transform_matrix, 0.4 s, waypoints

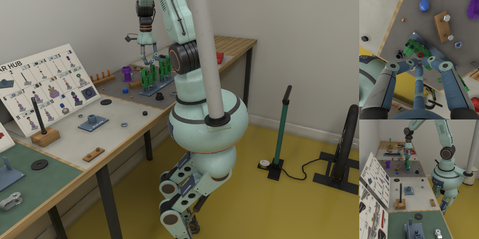R 145 -349 961, 4 8 -100, -47 -88 -9, 9, tips 0 -11 146, 12 6 147, -10 7 147. Base. Camera 54 1052 1428, -3 -86 -50, -100 6 -4
matrix: 0.880 -0.473 0.038 0.145 -0.474 -0.877 0.077 -0.349 -0.003 -0.085 -0.996 0.961; gripper: 0.009; thumb: 0.000 -0.011 0.146; index: 0.012 0.006 0.147; middle: -0.010 0.007 0.147
base: 0.000 0.000 0.000

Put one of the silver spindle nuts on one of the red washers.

matrix: 0.880 -0.473 0.037 0.145 -0.475 -0.877 0.077 -0.348 -0.004 -0.086 -0.996 0.930; gripper: 0.000; thumb: 0.000 -0.006 0.144; index: 0.006 0.003 0.144; middle: -0.004 0.003 0.144
